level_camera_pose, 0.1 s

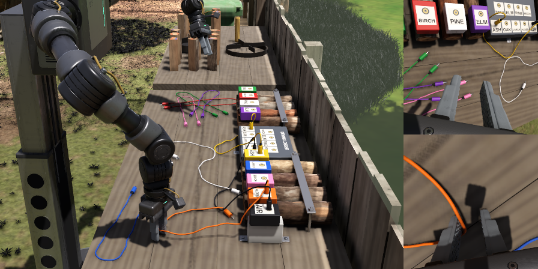R -121 831 1156, 1 100 1, -48 1 -88, 27. L 24 555 2040, 31 85 -43, -38 -31 -87, 27. Base. Camera 1701, 0 42 91, 100 0 0
R470708539501600501452501412027 L506639760531585457462469413027 B500500500

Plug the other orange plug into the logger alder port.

hold
